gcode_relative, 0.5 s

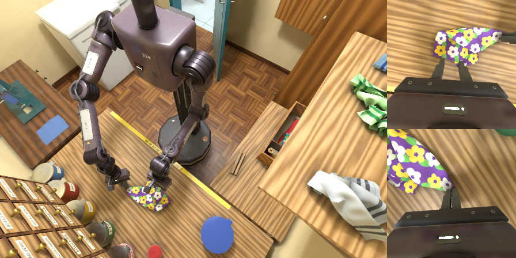R 596 79 870, 22 31 -93, 79 -61 -2, 2. L 504 255 942, 36 2 -93, -3 -100 -3, 34. Base. Camera 481 486 1879, -33 -25 -91, -54 84 -4

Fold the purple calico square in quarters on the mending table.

T1 G91 G1 X4.8 Y-34.0 Z29.1 A-0.3 B-0.8 C6.7 S4.7
T2 G91 G1 X-2.8 Y-43.5 Z-15.2 A-1.4 B1.7 C15.8 S34.4
